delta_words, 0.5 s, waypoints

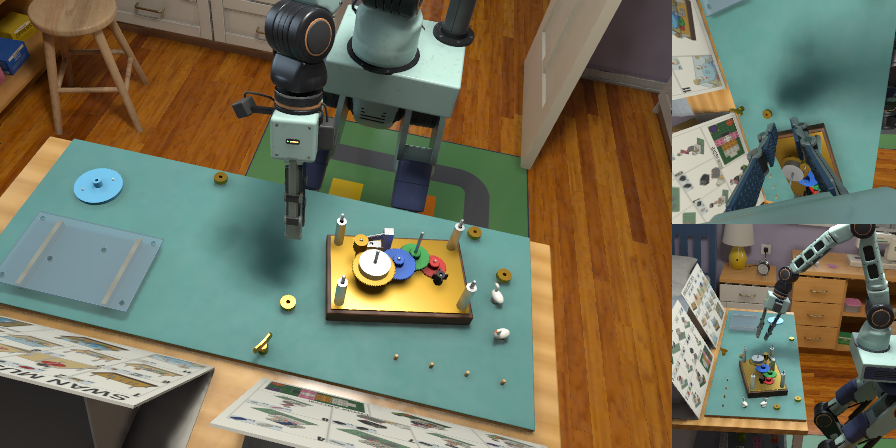R -6 641 504, 2 95 -32, 10 32 94, 25. Base. Camera 772, 7 79 61, 100 -9 0

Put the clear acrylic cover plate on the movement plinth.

R left 77 down 32 near 38 tipnear 16 cw 32 tipleft 7 B500500500
